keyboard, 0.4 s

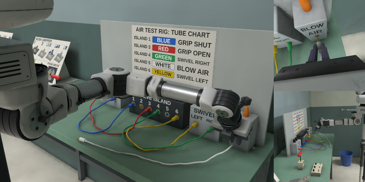R 338 462 816, 38 80 47, 76 1 -65, 13. Base. Camera 521, 0 33 95, 100 1 0

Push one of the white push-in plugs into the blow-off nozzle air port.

> d5 f1 w7 x13
